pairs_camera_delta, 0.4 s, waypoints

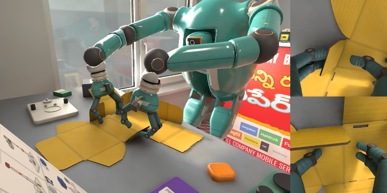R -139 77 773, 20 95 26, 70 -32 64, 68, tips 0 -42 144, 12 43 145, -12 43 145. L -29 112 629, -26 89 37, -86 -39 33, 38, tips 0 29 129, 12 -24 130, -12 -28 131. Base. Camera 344, 0 -95 -32

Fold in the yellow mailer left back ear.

R: position x=+4 y=+9 z=+6 rotation rx=+1.1 ry=-0.1 rz=-1.5 grip=+2 thumb thumb_x=+0 thumb_y=-2 thumb_z=+1 index index_x=+0 index_y=+0 index_z=+0 middle middle_x=+0 middle_y=+0 middle_z=+0 | L: position x=-25 y=-19 z=+32 rotation rx=+0.7 ry=+18.2 rz=+1.1 grip=+1 thumb thumb_x=+0 thumb_y=+0 thumb_z=+0 index index_x=+0 index_y=-4 index_z=+0 middle middle_x=+0 middle_y=+0 middle_z=+0 | base forward=+0 left=+0 turn_left=+0.0
